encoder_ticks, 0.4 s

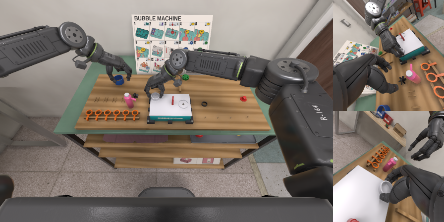R joints 87 20 -97 79 114 -49 -36, 523 52 85, -8 4 -100, 7 100 3, 32, tips 13 17 105, 20 60 105, 6 61 105, -8 36 47, -18 35 43. L joints 100 53 -102 90 120 -57 -43, 549 190 160, 0 0 -100, -31 95 0, 42, tips 13 -12 105, 20 -66 105, 6 -67 105, -8 -33 55, -18 -33 50. Torso joints 685. Base. Head 0 54. Camera 127 1 525, 58 0 -82, 0 -100 0
3036,2272,940,2949,3349,1486,1639,32,13,17,105,20,60,105,6,61,105,-8,36,47,-18,35,43,3184,2646,892,3075,3415,1401,1555,42,13,-12,105,20,-66,105,6,-67,105,-8,-33,55,-18,-33,50,685,0,0,2048,2049,2668

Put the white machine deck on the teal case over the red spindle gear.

3031,2257,940,2921,3359,1465,1635,17,16,44,96,18,47,102,5,48,101,-8,36,47,-18,35,43,3184,2647,892,3075,3415,1401,1555,42,13,-12,105,20,-66,105,6,-67,105,-8,-34,55,-18,-32,50,685,0,0,2048,2049,2668
